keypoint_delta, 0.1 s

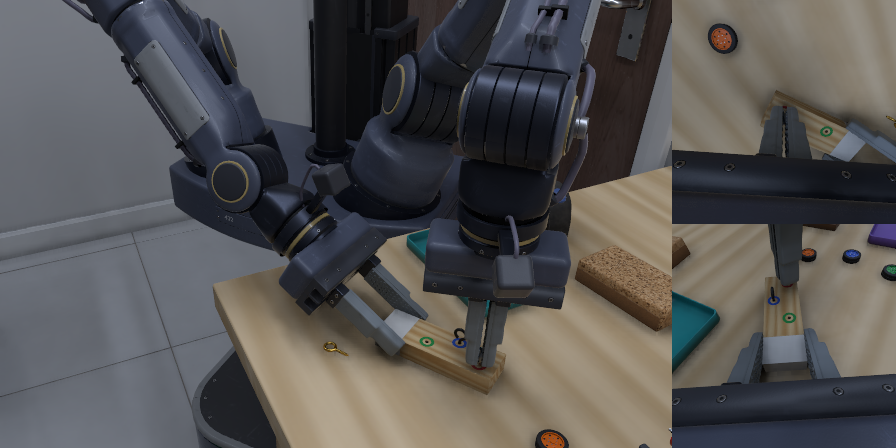R 66 414 480, 71 50 -49, -56 -1 -83, 39. L 132 393 426, 1 100 0, -97 1 23, 3. Camera 432, 0 52 85, 100 0 0

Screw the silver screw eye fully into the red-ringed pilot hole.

R500500500478500467522500532 L500500501484500506516500494
